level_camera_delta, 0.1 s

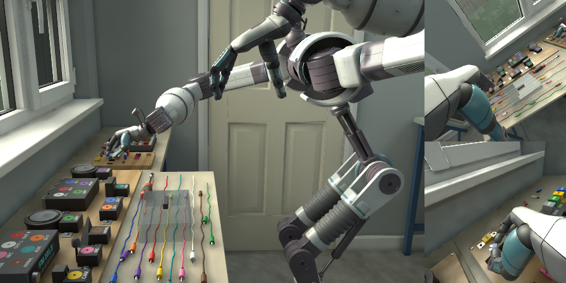R -398 455 1510, -55 73 -41, -57 3 82, 4, tips 25 39 133, 27 73 136, 9 55 84. L 85 118 921, 0 100 0, 100 0 -1, 119, tips 22 14 152, 30 -130 154, 6 -130 154. Base. Camera 487, 0 25 97, 100 0 0

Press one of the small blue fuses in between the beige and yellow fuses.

R504484499503497496496t500502499i500497499m500500500 L500500500 B500500500
